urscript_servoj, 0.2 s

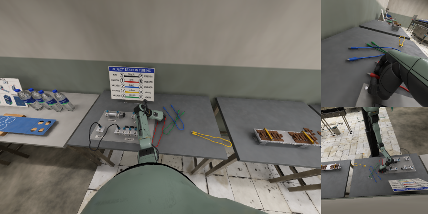R joints 0 27 72 -43 -94 118, 689 -161 1, 37 -16 -92, -42 -91 -1, 11, tips 22 35 128, 23 78 130, 8 53 89, -14 48 79. Torso joints 670. Base. Head -15 48. Camera 107 -20 799, 65 -17 -74, -26 -97 0
servoj([0.0071, 0.4690, 1.2543, -0.7454, -1.6375, 2.0511])
rq_move(231)
set_thumb([0.022, 0.035, 0.128])
set_index([0.023, 0.078, 0.130])
set_middle([0.008, 0.053, 0.089])
set_ring([-0.014, 0.048, 0.079])
set_torso([0.670])
set_base([0.000, 0.000, 0.0000])
set_head([-0.2581, 0.8361])

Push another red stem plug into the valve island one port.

servoj([0.0068, 0.4660, 1.2486, -0.7444, -1.6304, 2.0556])
rq_move(230)
set_thumb([0.022, 0.034, 0.129])
set_middle([0.008, 0.053, 0.090])
set_base([0.000, 0.000, -0.0005])
